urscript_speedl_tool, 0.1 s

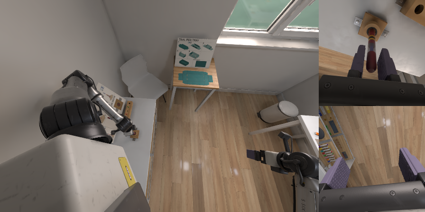R 482 557 -3, 1 98 17, 99 2 -16, 94. L -216 812 169, 0 100 -1, -15 1 99, 26. Base. Head 60 65. Camera 955, 0 91 42, 100 0 0

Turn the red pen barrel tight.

speedl(in_tool([0.000, 0.000, 0.000, 0.00, 0.00, 0.00]), a=5) # right
rq_move(0) # right
speedl(in_tool([0.002, 0.005, 0.001, 0.00, -0.02, -2.06]), a=5) # left
rq_move(183) # left
set_base([0.000, 0.000, 0.00])
set_head([0.00, 0.00])
